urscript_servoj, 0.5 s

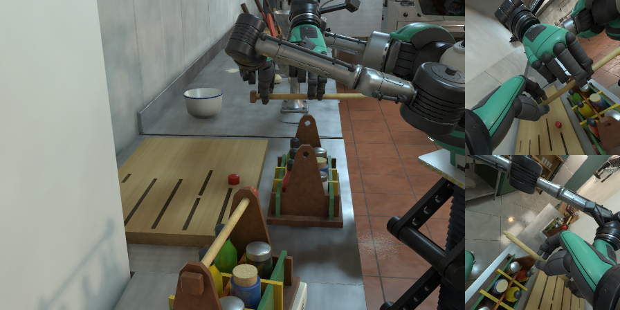R joints 111 43 -72 107 110 -71 -1, 431 -14 274, 2 6 -100, 33 94 7, 8, tips 17 37 125, 22 61 125, 4 59 124, -10 40 66, -21 39 59. L joints 105 10 -73 44 139 -94 -72, 525 -52 269, -16 -33 -93, 44 82 -36, 7, tips 16 -38 125, 21 -61 125, 4 -60 123, -10 -40 66, -21 -39 60. Torso joints 231. Base. Camera 896 930 549, -27 -89 -36, -95 30 -3
servoj([1.9407, 0.7565, -1.2641, 1.8733, 1.9143, -1.2421, -0.0249]) # right
rq_move(233) # right
set_thumb([0.017, 0.037, 0.125]) # right
set_index([0.022, 0.061, 0.125]) # right
set_middle([0.004, 0.059, 0.124]) # right
set_ring([-0.010, 0.040, 0.066]) # right
set_little([-0.021, 0.039, 0.059]) # right
servoj([1.8386, 0.1678, -1.2658, 0.7675, 2.4318, -1.6380, -1.2603]) # left
rq_move(237) # left
set_thumb([0.016, -0.038, 0.125]) # left
set_index([0.021, -0.061, 0.125]) # left
set_middle([0.004, -0.060, 0.123]) # left
set_ring([-0.010, -0.040, 0.066]) # left
set_little([-0.021, -0.039, 0.060]) # left
set_torso([0.231])
set_base([0.000, 0.000, 0.0000])

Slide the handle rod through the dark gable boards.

rq_move(171) # right
set_thumb([0.016, 0.022, 0.124]) # right
set_index([0.023, 0.074, 0.125]) # right
set_middle([0.005, 0.073, 0.124]) # right
rq_move(255) # left
set_thumb([0.016, -0.053, 0.120]) # left
set_index([0.021, -0.055, 0.122]) # left
set_middle([0.005, -0.054, 0.121]) # left
set_base([0.000, 0.000, 0.0003])
